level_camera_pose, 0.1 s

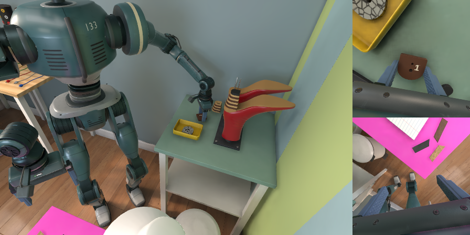R -335 531 299, 0 100 0, -84 0 -54, 110. L 172 709 873, 0 100 0, -18 0 98, 57. Base. Camera 731, 2 64 77, 100 -3 0
R416633325500600500416500446110 L543677468500600500482500598057 B500500500

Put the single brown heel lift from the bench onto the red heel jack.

L544669468500600501470500596047
